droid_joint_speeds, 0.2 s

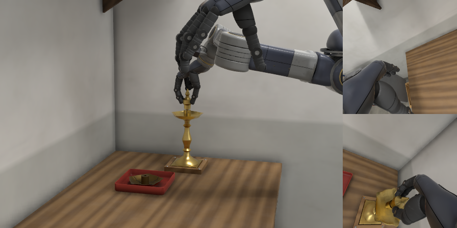R joints 1 102 86 88 -73 -71 -54, 458 -555 232, 0 0 -100, 77 -64 0, 22, tips 14 29 124, 23 66 125, 6 67 125, -10 43 56, -22 42 51. L joints 49 100 -31 77 67 -115 18, 501 329 445, 0 0 -100, -100 0 0, 96, tips 15 12 123, 21 -106 124, 4 -106 125, -13 -107 122, -28 -104 102. Torso joints 590. Base. Camera 637 1105 528, -7 -98 -20, -100 7 1

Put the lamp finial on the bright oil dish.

[-0.40, -0.37, -0.40, -0.04, -0.78, 0.38, 2.29, 0.92, 0.000, 0.000, 0.000, 0.000, 0.000, 0.000, 0.000, 0.000, 0.000, 0.000, 0.000, 0.000, 0.000, 0.000, 0.000, 0.01, 0.00, 0.01, 0.00, 0.01, -0.01, 0.00, 0.00, 0.000, 0.000, 0.000, 0.000, 0.000, 0.000, 0.000, 0.000, 0.000, 0.000, 0.000, 0.000, 0.000, 0.000, 0.000, -0.001, 0.000, 0.000, 0.00]
